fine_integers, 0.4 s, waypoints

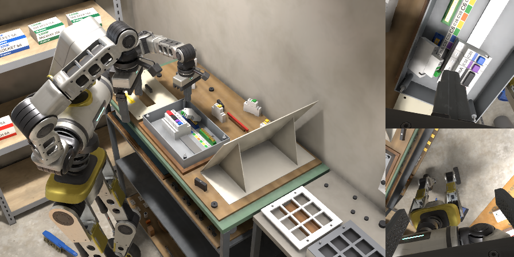R 298 -167 533, 0 0 -100, 0 -100 0, 110. L 339 332 186, 0 0 -100, -53 -85 0, 0. Base. Camera 664 -1083 1281, -16 74 -66, 98 19 -3
29769,-16710,53268,-31408,8,-7,11000,33884,33163,18612,-30212,8579,-47,0,0,0,0

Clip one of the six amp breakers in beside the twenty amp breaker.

29751,-16692,53291,-31405,6,-9,11000,33218,34448,18595,-25627,15966,-426,4620,-1,0,-2
